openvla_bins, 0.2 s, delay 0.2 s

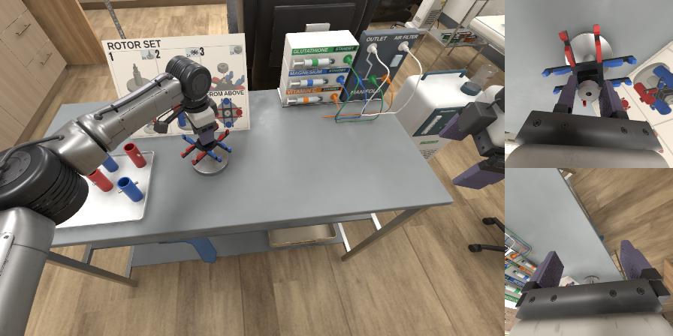R 355 -22 377, -1 56 83, -24 81 -54, 94. L -137 -96 623, 0 57 82, -55 -69 48, 39. Base. Camera 588, 0 -57 -82

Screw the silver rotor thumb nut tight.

128 128 128 128 128 128 255 128 128 128 128 128 128 75 128 128 128
